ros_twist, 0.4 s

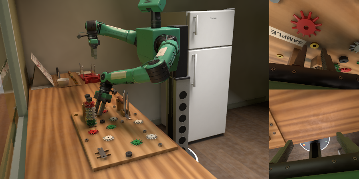R 494 -87 310, 0 0 -100, 0 -100 0, 110. L 563 302 40, 41 20 -89, -41 91 2, 35. Base. Camera 768 1620 580, -30 -91 -30, -94 33 -4

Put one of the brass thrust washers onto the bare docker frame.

right_twist: {linear: {x: 0.000, y: 0.000, z: 0.000}, angular: {x: 0.00, y: 0.00, z: 0.00}}
right_gripper: {position: 0.110}
left_twist: {linear: {x: 0.000, y: -0.002, z: -0.012}, angular: {x: 0.00, y: 0.00, z: 0.00}}
left_gripper: {position: 0.036}
cmd_vel: {linear: {x: 0.000, y: 0.000}, angular: {z: 0.000}}
